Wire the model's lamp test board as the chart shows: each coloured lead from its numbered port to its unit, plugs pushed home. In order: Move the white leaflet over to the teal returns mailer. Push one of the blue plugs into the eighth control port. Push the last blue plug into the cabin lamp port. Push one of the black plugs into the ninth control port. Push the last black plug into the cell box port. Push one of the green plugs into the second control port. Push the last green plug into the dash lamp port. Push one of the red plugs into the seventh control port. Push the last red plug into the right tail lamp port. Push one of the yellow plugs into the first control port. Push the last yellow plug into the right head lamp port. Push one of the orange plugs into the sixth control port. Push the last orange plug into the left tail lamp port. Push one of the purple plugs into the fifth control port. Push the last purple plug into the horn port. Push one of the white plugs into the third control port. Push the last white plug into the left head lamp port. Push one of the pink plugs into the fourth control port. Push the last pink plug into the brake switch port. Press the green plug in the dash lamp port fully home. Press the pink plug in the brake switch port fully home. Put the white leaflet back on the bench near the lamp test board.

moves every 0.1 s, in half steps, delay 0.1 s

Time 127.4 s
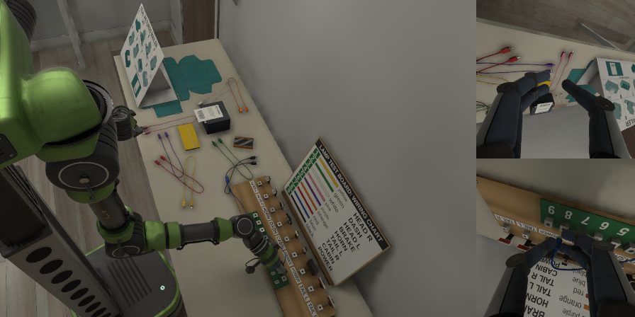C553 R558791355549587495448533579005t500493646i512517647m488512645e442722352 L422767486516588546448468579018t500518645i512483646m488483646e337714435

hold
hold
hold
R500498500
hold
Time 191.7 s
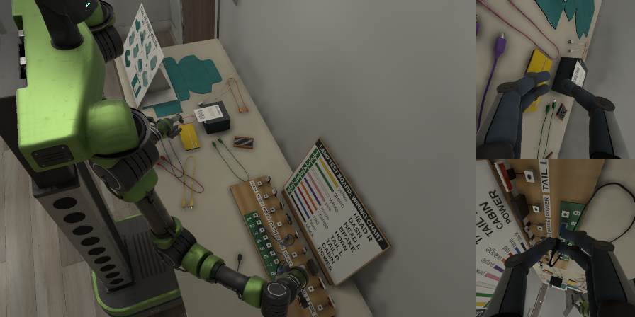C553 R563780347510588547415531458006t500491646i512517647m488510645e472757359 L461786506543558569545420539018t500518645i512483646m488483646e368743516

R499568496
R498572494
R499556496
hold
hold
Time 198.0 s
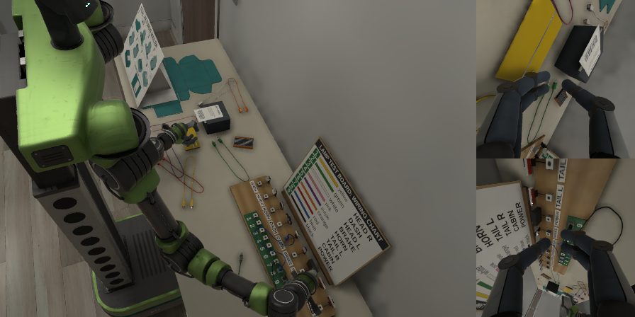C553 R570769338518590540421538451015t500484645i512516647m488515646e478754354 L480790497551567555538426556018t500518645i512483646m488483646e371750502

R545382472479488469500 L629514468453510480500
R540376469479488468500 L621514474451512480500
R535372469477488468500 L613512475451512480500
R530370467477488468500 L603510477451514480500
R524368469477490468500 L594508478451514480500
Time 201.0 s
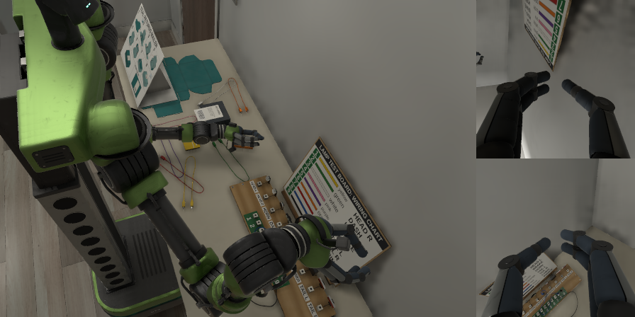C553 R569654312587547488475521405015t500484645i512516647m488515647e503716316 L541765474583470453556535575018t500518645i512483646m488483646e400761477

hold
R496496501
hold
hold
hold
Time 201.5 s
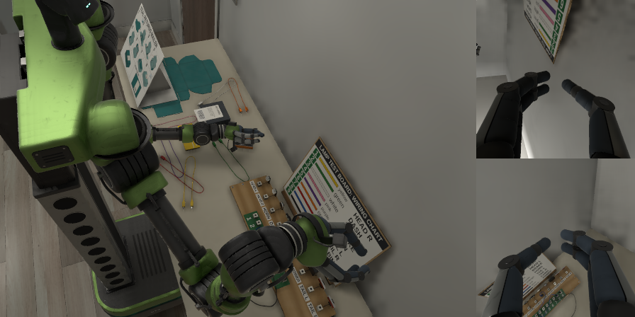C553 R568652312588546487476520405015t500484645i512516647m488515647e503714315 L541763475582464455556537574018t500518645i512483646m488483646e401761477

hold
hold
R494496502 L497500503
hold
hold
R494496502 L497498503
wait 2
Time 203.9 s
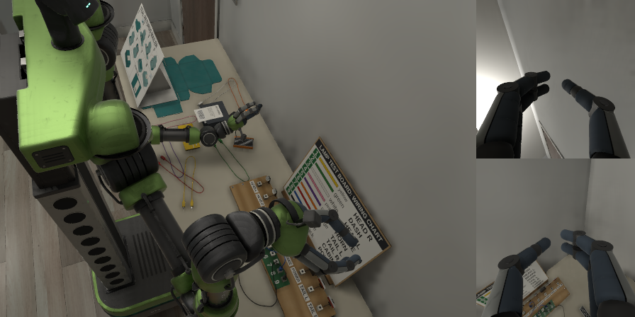C553 R556634309593531481477508403015t500484645i512516647m488515647e499704304 L537743497559419502567550555018t500518645i512483646m488483646e409761478

R474466499493500494500 L483486560457486474500
R472466500493500494500 L482490559457486474500
R472468500493500494500 L483494556457486474500
R472470500493500494500 L483498554457484474500
R474470499495500493500 L482502552457484474500
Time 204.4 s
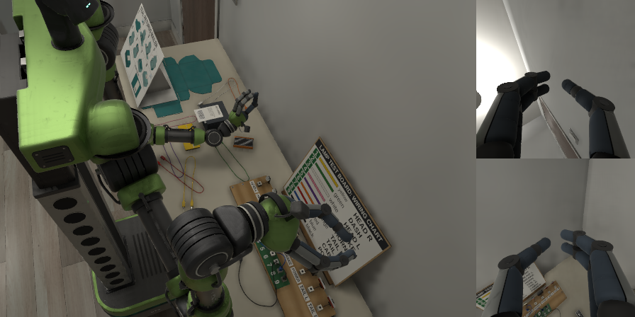C553 R552628308594527480478505403015t500484645i512516647m488515647e496700301 L534740509542415531571552546018t500518645i512483646m488483646e413761478

R474472499496500495500 L483506550456484475500
R474472499496500495500 L483510545456484475500
R475472501496500495500 L485516543456484475500
R475472501496500495500 L487520537456484476500
R475472503496498495500 L486524531456484476500
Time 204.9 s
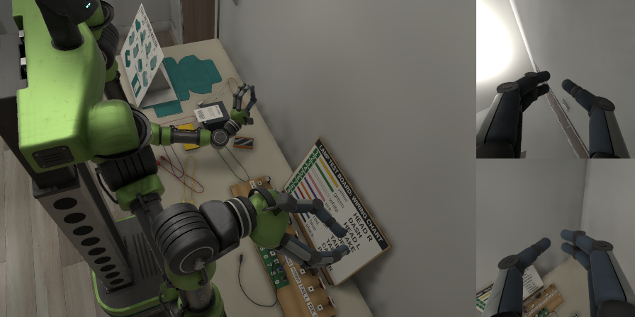C553 R547622308595523479478503403015t500484645i512516647m488515647e493696297 L531742519523422558576552539018t500518645i512483646m488483646e419761478

R474474504496498495500 L489524526454484477500
R474474504496498495500 L488528520454484477500
R474474504 L492532514455484479500
R475474503497500497500 L492534507455484479500
R476476505497500497500 L496536500453484480500
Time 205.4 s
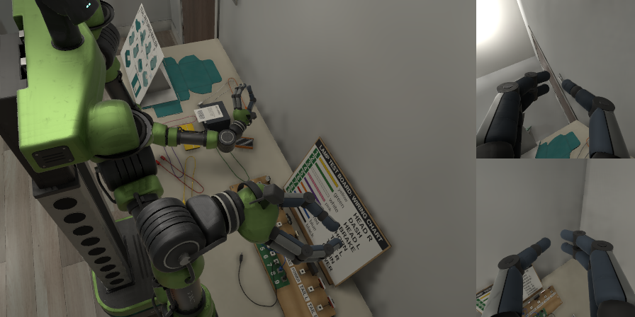C553 R543618308596519479479501402015t500484645i512516647m488515647e490692294 L528748525505441581580550532018t500518645i512483646m488483646e426760478

R477476507497498497500 L497538493453484480500
R475476508497498497500 L500540485454484482500
R475476508497498497500 L501540476452486482500
R473476508497498497500 L502540467453486484500
R474478510497498497500 L504540460451486485500
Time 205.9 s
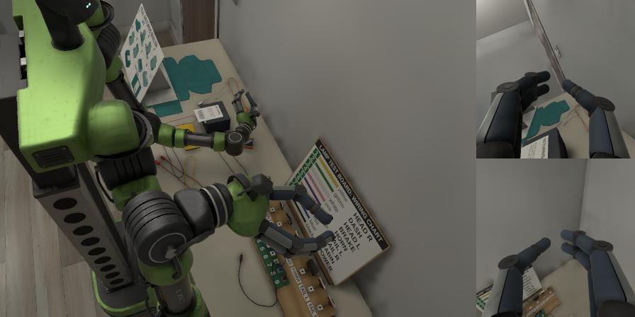C553 R539613309596517480479499402015t500484645i512516647m488515647e487688291 L528756524489469594584548526018t500518645i512483646m488483646e433758476

R474478510497498497500 L506538450451486485500
R475478512497498497500 L507538441452486487500
R475478514497498497500 L509534430450486487500
R475478514495498498500 L509534419451488489500
R474480517 L510528410449488490500
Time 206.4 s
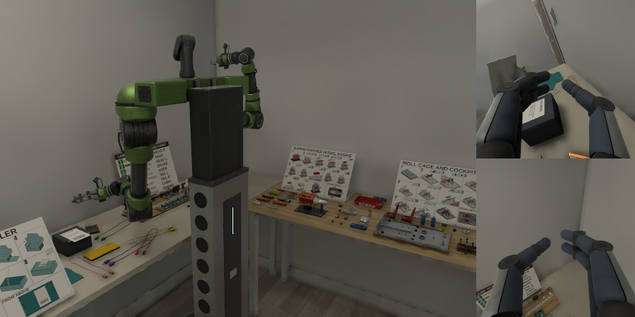C515 R471500767459515590591497541015t500484645i512516647m488515647e519575738 L309655644433502426435547560018t500518645i512483646m488483646e395646597

R502480469505496497500 L576526565536488464500
R500480467 L586520569535490461500
R500482467505496497500 L595514574533490459500
R497482464503496497500 L604506578531492458500
R496482466503496495500 L605500576529494460500
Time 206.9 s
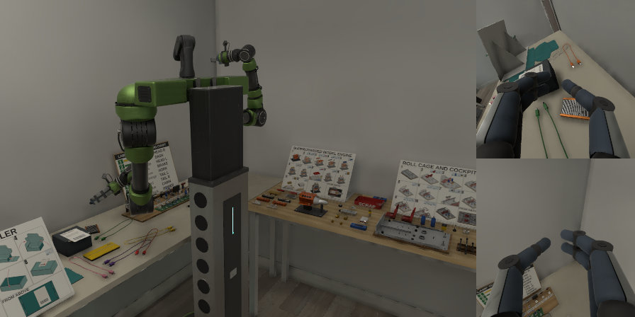C515 R471496762458514590590495543015t500484645i512516647m488515647e522570736 L324661658443535426442547567018t500518645i512483646m488483646e395642606

R497486472 L579498555520496470500
L546498530
hold
hold
hold
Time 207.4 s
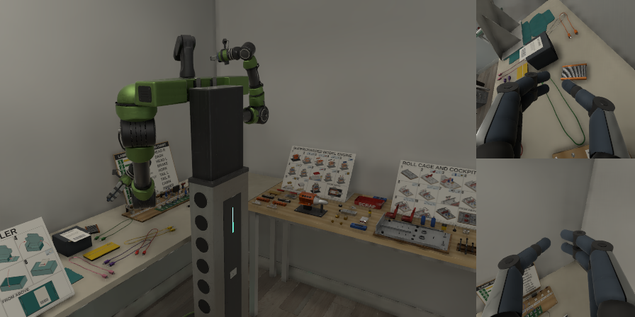C515 R470494758457513589589492544015t500484645i512516647m488515647e525567735 L338662668453554430449548571018t500518645i512483646m488483646e396639613

hold
B500499499
B499495492
B497487480
B494477464
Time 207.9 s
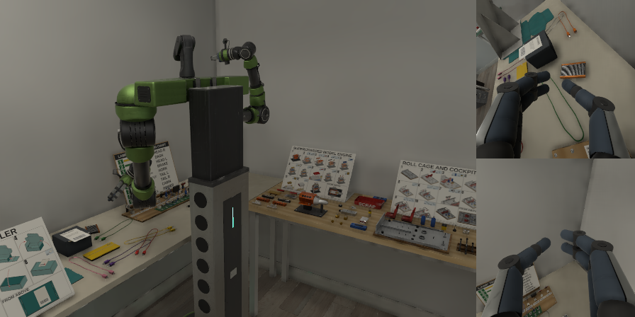C515 R472494758458513590590492543015t500484645i512516647m488515647e526567735 L340662671453555431450548572018t500518645i512483646m488483646e396639614

R512502503 B492468450
B489461439
B488455430
B486452425
B486451423
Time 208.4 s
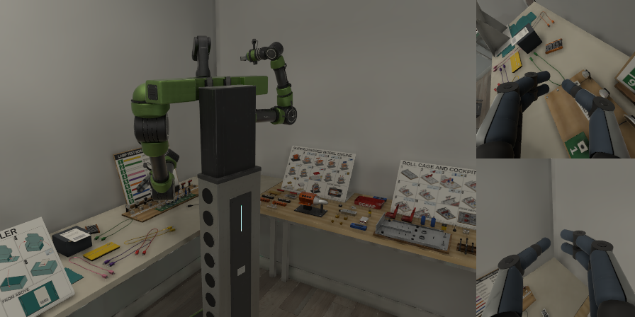C515 R520494765477513596597492524015t500484645i512516647m488515647e563567731 L372662705440554442465548581018t500518645i512483646m488483646e413639635

B486453425
B487456429
B489461437
B491468449
B494476463
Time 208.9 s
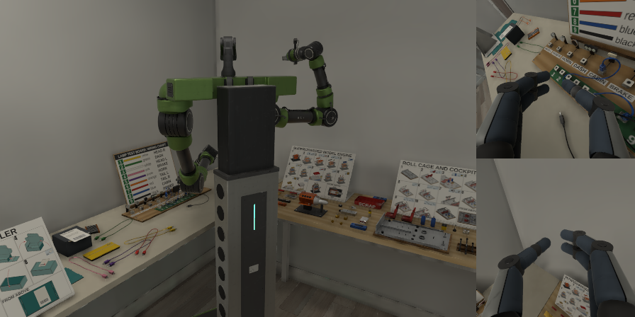C515 R577494757501513599600492500015t500484645i512516647m488515647e611567714 L418662736427554458486548587018t500518645i512483646m488483646e442639659

B497486478
L495500497
L495500497500500498500
hold
hold
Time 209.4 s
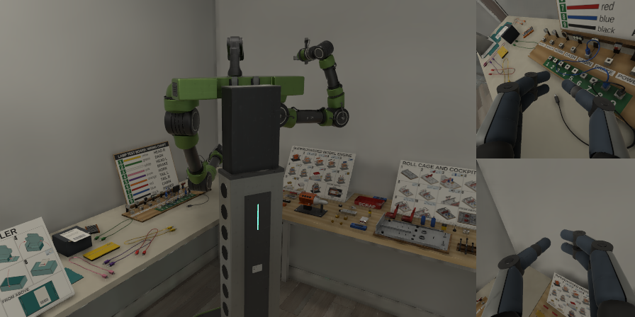C515 R587494754507513599600492495015t500484645i512516647m488515647e624567707 L429662742425555462491548587018t500518645i512483646m488483646e451639665

hold
R507500496 L520534486500502508500
L532570473502502515500
L541604459505504520500
L540612455510504519500
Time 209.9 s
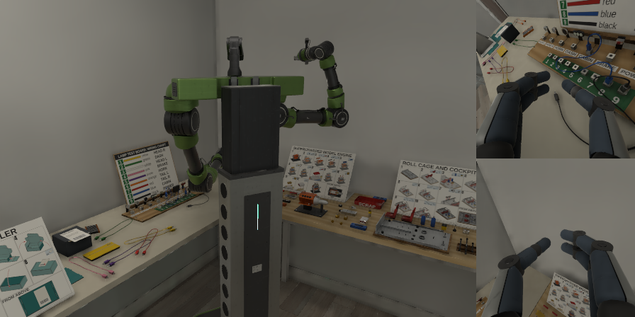C515 R588494754507513599600492494015t500484645i512516647m488515647e624567707 L432668740423551463489547587018t500518645i512483646m488483646e452640663

L521604456509504515500
L500590459
L489560470
hold
L494512492
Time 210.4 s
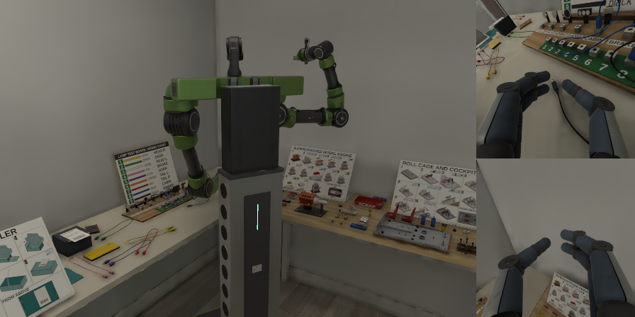C515 R588494754507513599600492494015t500484645i512516647m488515647e624567707 L434686733418546466487543589018t500518645i512483646m488483646e453644655

hold
hold
hold
L488516489
L478532480
L471540474
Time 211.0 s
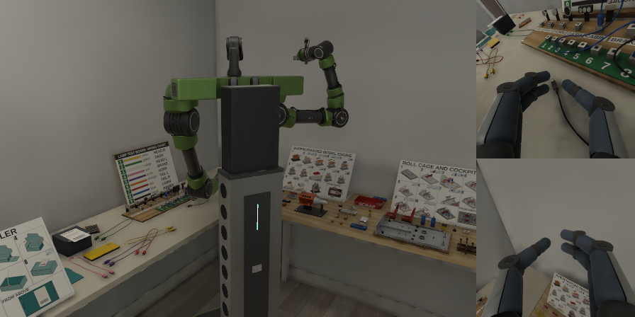C515 R588494754507513599600492494015t500484645i512516647m488515647e624567707 L434687732418546467488543590018t500518645i512483646m488483646e452644654

L474534473
L482526481
L491518487
L495516495
L499512498
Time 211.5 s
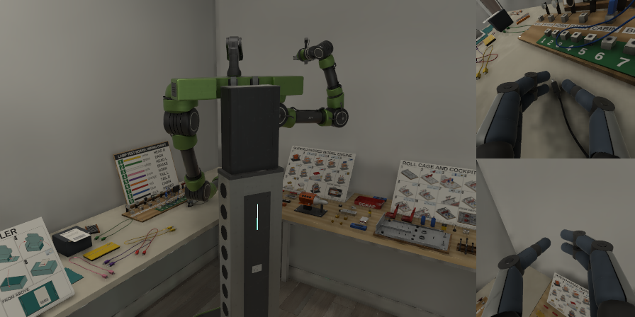C515 R587494754507513599600492494015t500484645i512516647m488515647e624567707 L430694728418546466488543590018t500518645i512483646m488483646e450646650

L499510498
hold
L499506496500500498500t500503501
L500506494
R499498498 Lt500504502
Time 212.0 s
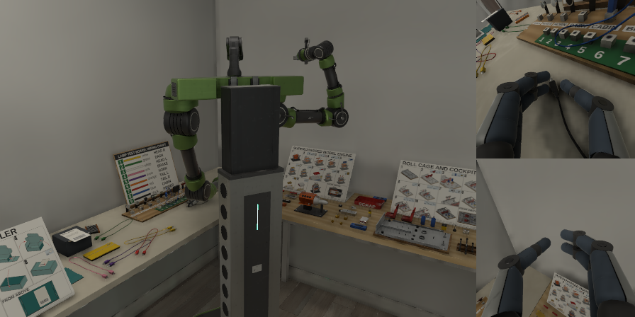C515 R588494754507513599600492494015t500484645i512516647m488515647e624567707 L429695729418546467487542590015t500516644i512483646m488483646e450646651

Lt500505502
Lt500502501m500509500
Lt500492500m500518493
Lt500482495m500518492
Lt500483496m500514493
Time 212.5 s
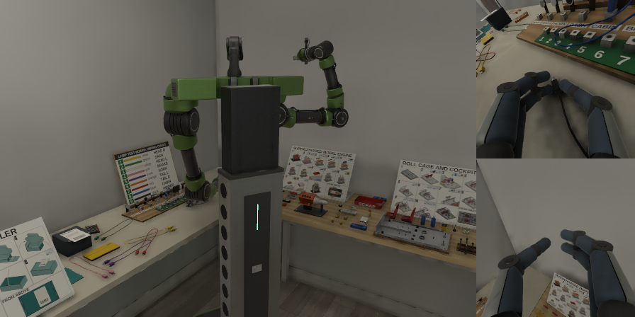C515 R588494754507513599600492494015t500484645i512516647m488515647e623567708 L430695728418547467488542590008t500513645i512483646m488492645e450646650

Lm500519490
Lt500489496
hold
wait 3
L499486496
L499468496
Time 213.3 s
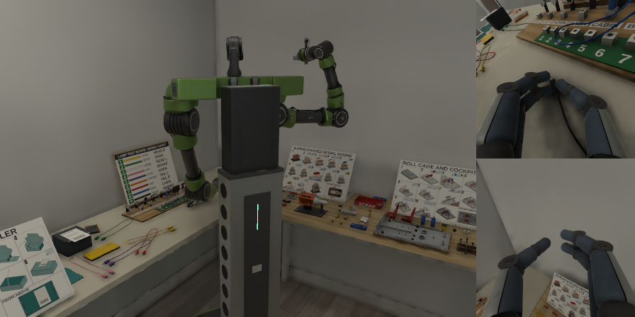C515 R588494754507513599600492494015t500484645i512516647m488515647e624567707 L430695728418547467488542590005t500509645i512483646m488490645e450646650

L499438498
L498418501502498500500
L485420511511490497500
L472436522522482493500
L462452529531476491500
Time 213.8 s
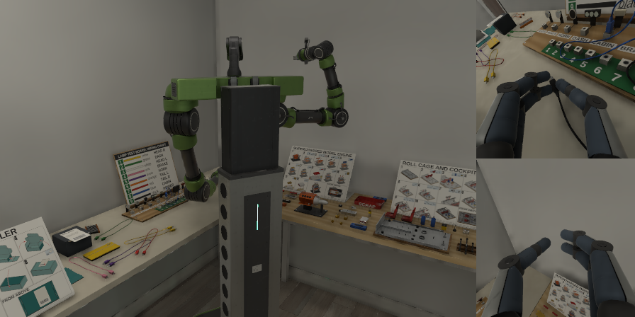C515 R588494754507513599600492494015t500484645i512516647m488515647e624567707 L429683729419548466486540591005t500509645i512483646m488490645e449646649

L456462534537472491500
L456466534539472491500
L456466534539472491500
L459466533539472491500
L461468531539472491500
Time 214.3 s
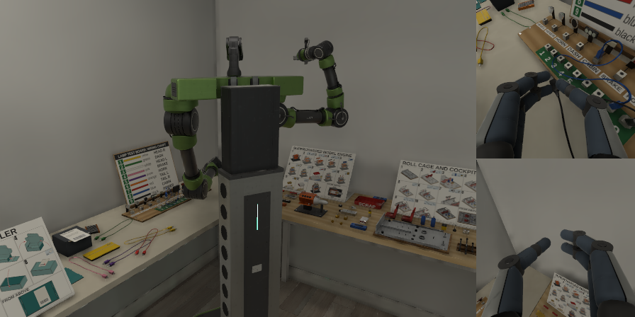C515 R588494754507513599600492494015t500484645i512516647m488515647e624567707 L421676736429562466471518594005t500509645i512483646m488490645e447645653

L462470529539472491500
L464472530539474491500
L465472530539474491500
L468474529539472491500
L470474528539472491500
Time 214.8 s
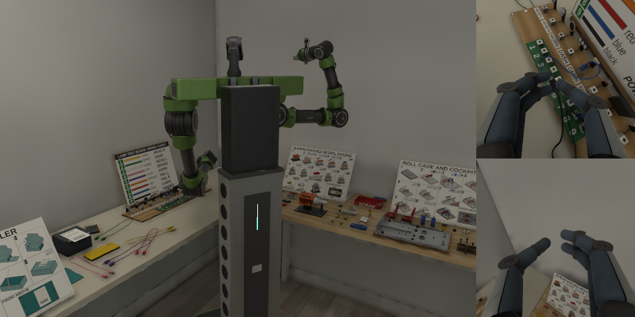C515 R588494754507513599600492494015t500484645i512516647m488515647e624567707 L414671742439574472454496589005t500509645i512483646m488490645e445644657

L473476526539472491500
L473476526539472491500
L475476525539472491500
L475478525537472491500
L478480523537472491500
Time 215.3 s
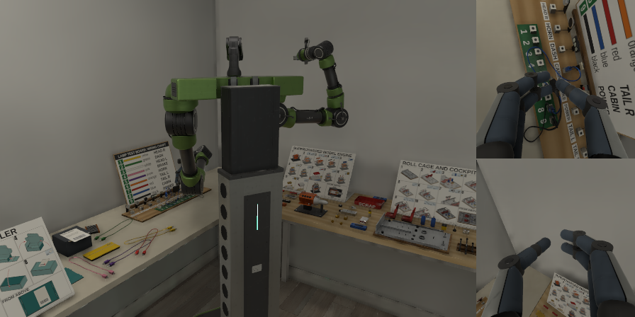C515 R588494754507513599600492494015t500484645i512516647m488515647e624567707 L409667748448584482437477574005t500509645i512483646m488490645e443642661

L478480523538470489500
L478480521538470489500
L476480521538470489500
L476480521537470491500
L474480522537470491500
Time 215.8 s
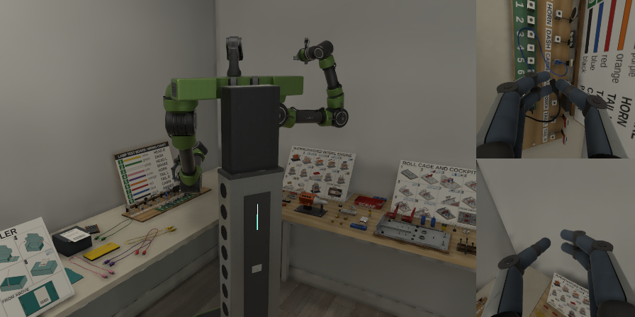C515 R588494754507513599600492494015t500484645i512516647m488515647e624567707 L405663753457590495422466553005t500509645i512483646m488490645e441641663

L474480522538470489500
L474480522538472489500
L474480522540472489500
L472482522540472489500
L470482521540472489500
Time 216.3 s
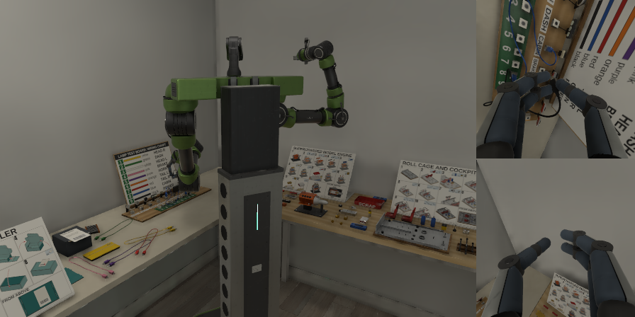C515 R588494754507513599600492494015t500484645i512516647m488515647e624567707 L400660759463592511412461527005t500509645i512483646m488490645e438640665

L469480523538472489500
L469480523538472489500
L469480523538472489500
L470482521537472491500
L478486515527480492500
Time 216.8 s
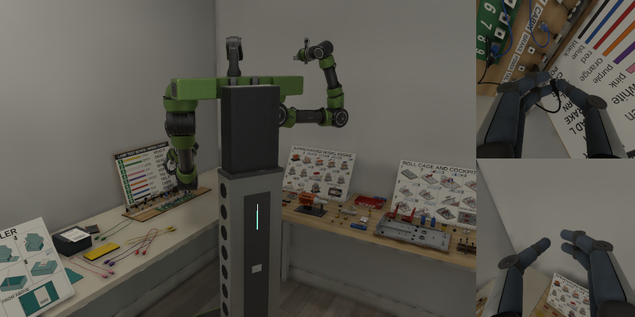C515 R588494754507513599600492494015t500484645i512516647m488515647e624567707 L394656764466590528406465499005t500509645i512483646m488490645e436639666

L486490507516488496500
hold
hold
hold
hold
B498492500
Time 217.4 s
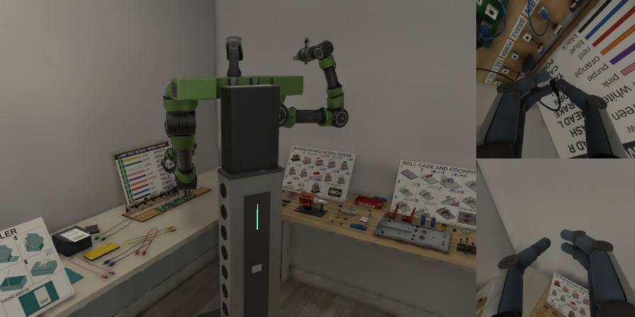C515 R588494754507513599600492494015t500484645i512516647m488515647e624567707 L392655766466588533406467489005t500509645i512483646m488490645e435639667

B495478499
B493464499
B491457499
B491456499
B492462499
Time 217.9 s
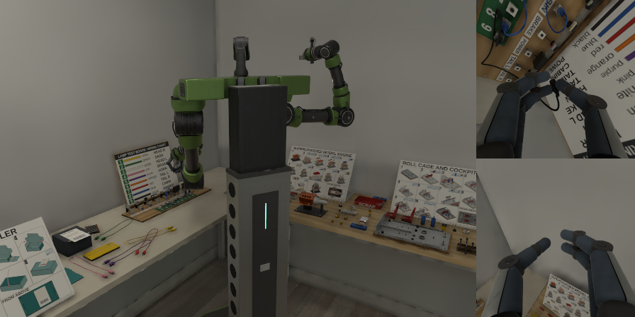C515 R599493757507513599599492494015t500484645i512516647m488515647e636567710 L404655769466588534406468490005t500509645i512483646m488490645e447639670

B495476499
hold
hold
hold
hold
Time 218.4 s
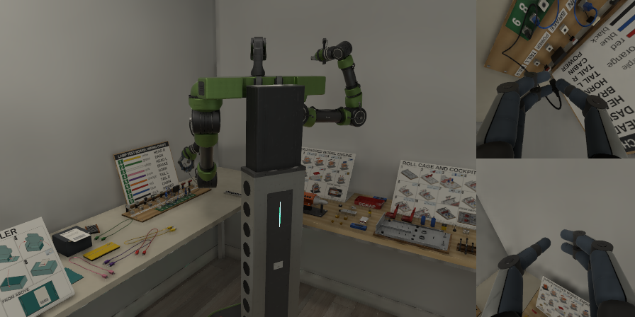C515 R611494760507513599599492494015t500484645i512516647m488515647e647566713 L415655772466588533406467490005t500509645i512483646m488490645e458639673

hold
hold
hold
hold
hold
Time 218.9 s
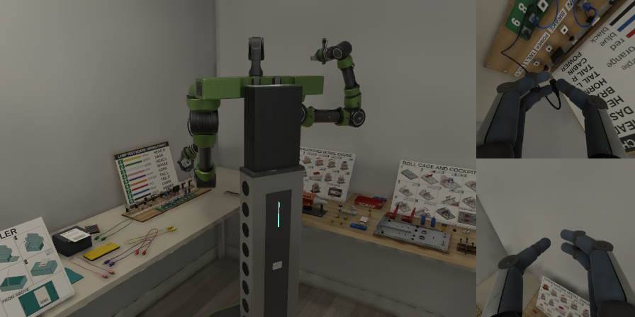C515 R612494760507514599600492494015t500484645i512516647m488515647e647567712 L416655772466588534406467490005t500509645i512483646m488490645e458639673

L495500497
hold
hold
hold
hold
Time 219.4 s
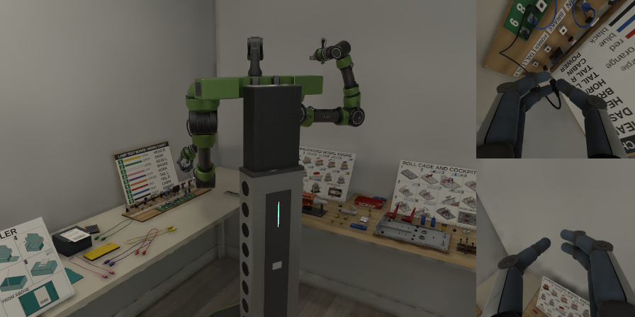C515 R611494760507513599599492494015t500484645i512516647m488515647e646567712 L415655772466588534406467490005t500509645i512483646m488490645e458639673

hold
L488520505500486500500
L480542514500470498500
L476560521500458498500
L476566521500452500500
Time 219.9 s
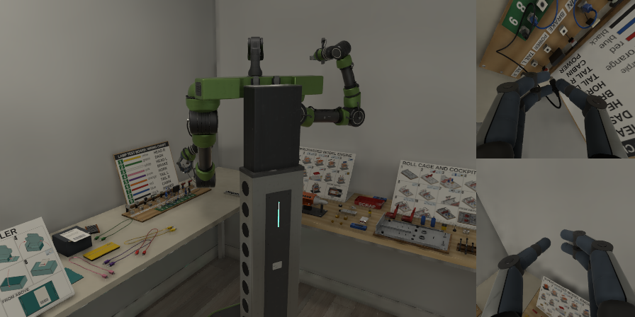C515 R610494759507513599599492494015t500484645i512516647m488515647e646567712 L414657773464588532407468485005t500509645i512483646m488490645e457638675

L482566516500452500500
L487566509500454502500
L493572502502466500500
L497578497
L499574496
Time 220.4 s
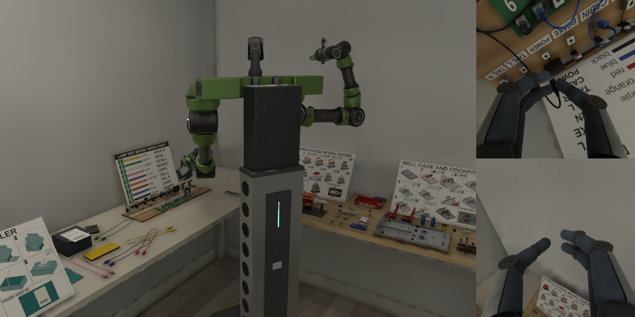C515 R611494760507513599600492494015t500484645i512516647m488515647e647567712 L410671776456588519416467457005t500509645i512483646m488490645e457629687

L499562498500498500500
L499540498
hold
hold
hold
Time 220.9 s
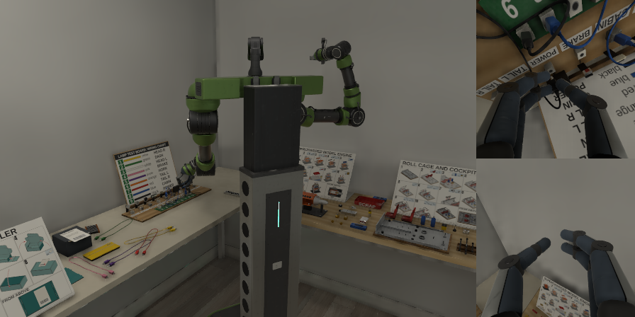C515 R611494760507513599599492494015t500484645i512516647m488515647e647567712 L410682776455588518417467454005t500509645i512483646m488490645e456627689

hold
L500502494500498500500
L498504491
L498510491
L498514493
L497516495
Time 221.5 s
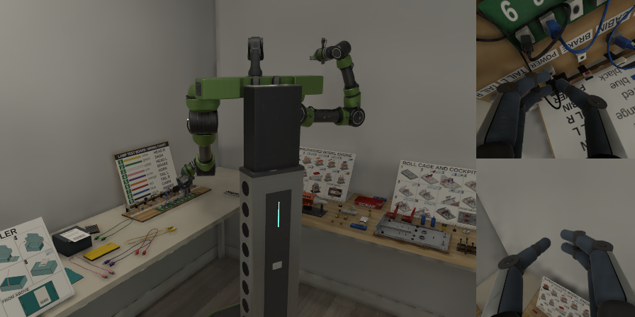C515 R611494760507513599599492494015t500484645i512516647m488515647e647567712 L410684775455588518418467454005t500509645i512483646m488490645e456627688

L499516498
L499516498
L499516498
L497516495
L495516495
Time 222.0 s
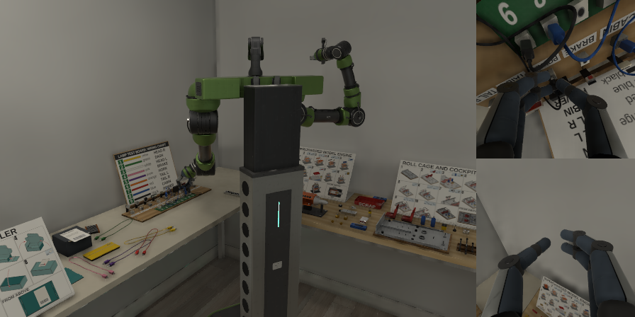C515 R611494759507513599600492494015t500484645i512516647m488515647e647567712 L410686775455588518418467453005t500509645i512483646m488490645e456627689

L498514493
L500514494
L501514496
L500512498
L498512500
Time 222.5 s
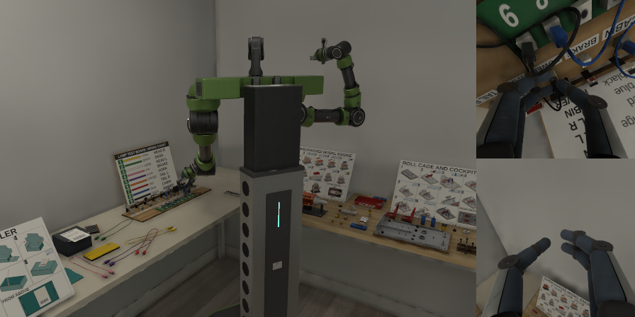C515 R611494759507513599600492494015t500484645i512516647m488515647e646567713 L410687775455587518418467453005t500510645i512483646m488491644e456627689

L494512500
L492512498
L491512496
L493514494
L496512493
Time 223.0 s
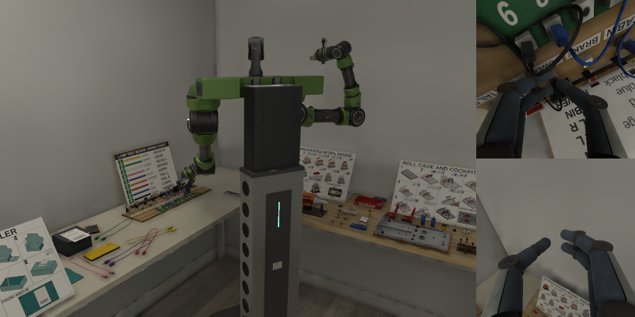C515 R611494759507513599600492494015t500484645i512516647m488515647e646567713 L410688776455588518418467454006t500510645i512483646m488491644e456626690

L498508493500498500500
hold
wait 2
L499500496
L501496496
L500494498
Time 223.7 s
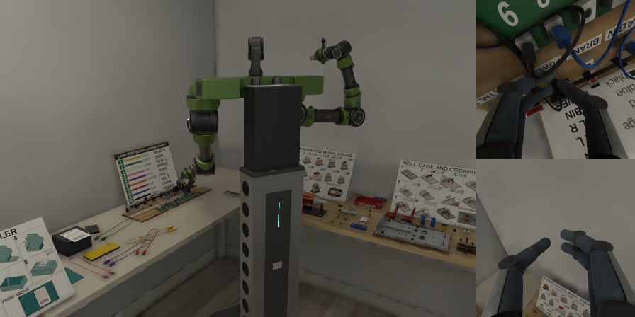C515 R611494759507513599600492494015t500484645i512516647m488515647e646567713 L410688776455587518418468453006t500510645i512483646m488491644e456626690

hold
hold
hold
L499496498
Lt500491496m500515493
Lt500497499m500505498
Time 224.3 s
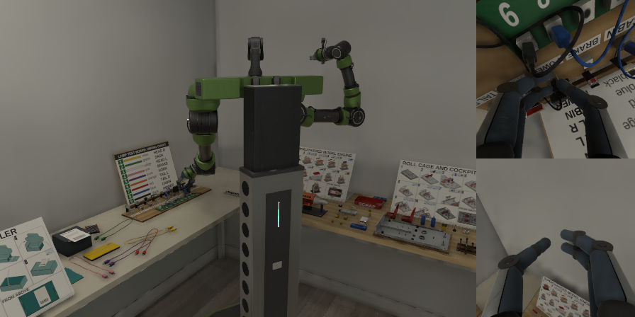C515 R611494760507513599600492494015t500484645i512516647m488515647e647567712 L410688776455588517418467453006t500510646i512483646m488491644e456626690

Lt500501500i500499500m500499500
Lt500502500i500497500m500498500
Lt500503500i500496500m500497500
Lt500504500i500495500m500496500
Lt500508499i500497500m500493501
